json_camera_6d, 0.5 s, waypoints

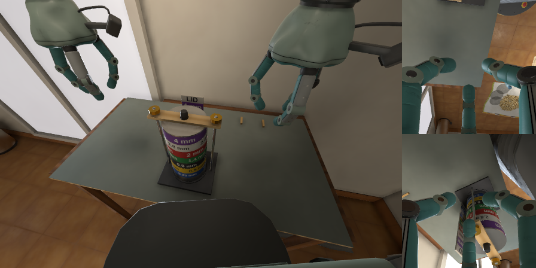R 142 -47 277, 0 68 73, -93 27 -26, 40, tips 0 -28 146, 25 14 146, -24 14 146. L -231 -104 329, 0 69 73, 41 66 -62, 39, tips 0 27 147, 24 -14 147, -24 -14 147. Base. Head -3 47. Camera 536, 0 -68 -73
{"right": {"position": [0.142, -0.047, 0.277], "rotation": [0.376, 0.678, -0.632, -0.927, 0.274, -0.258], "gripper": 0.040, "thumb": [0.000, -0.028, 0.146], "index": [0.025, 0.014, 0.146], "middle": [-0.024, 0.014, 0.146]}, "left": {"position": [-0.231, -0.104, 0.329], "rotation": [0.911, -0.301, 0.283, 0.413, 0.663, -0.625], "gripper": 0.039, "thumb": [0.000, 0.027, 0.147], "index": [0.024, -0.014, 0.147], "middle": [-0.024, -0.014, 0.147]}, "base": [0.000, 0.000, 0.000], "head": [-0.056, 0.816]}

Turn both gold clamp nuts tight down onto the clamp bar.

{"right": {"position": [0.147, -0.045, 0.275], "rotation": [0.377, 0.675, -0.635, -0.926, 0.276, -0.256], "gripper": 0.040, "thumb": [0.000, -0.028, 0.146], "index": [0.025, 0.014, 0.146], "middle": [-0.024, 0.014, 0.146]}, "left": {"position": [-0.231, -0.104, 0.330], "rotation": [0.911, -0.300, 0.284, 0.413, 0.663, -0.625], "gripper": 0.039, "thumb": [0.000, 0.027, 0.146], "index": [0.024, -0.014, 0.147], "middle": [-0.023, -0.015, 0.146]}, "base": [0.000, 0.000, 0.000], "head": [-0.056, 0.816]}
